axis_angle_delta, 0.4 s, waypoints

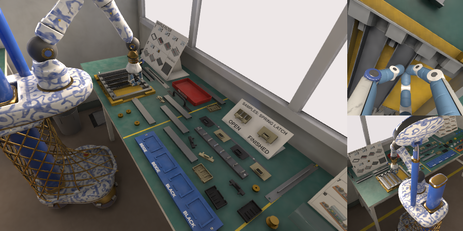R 470 9 17, -2 3 -100, 0 -100 -3, 3, tips 0 -10 145, 8 6 146, -7 6 146. Base. Camera 90 -990 677, 43 62 -66, 85 -53 6

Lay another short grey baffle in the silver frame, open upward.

position: 0.0 0.0 0.3; gripper: 1.0; thumb: 0.0 -0.4 0.0; index: 0.2 0.1 0.0; middle: -0.3 0.1 0.0
base: 0.0 0.0 0.0
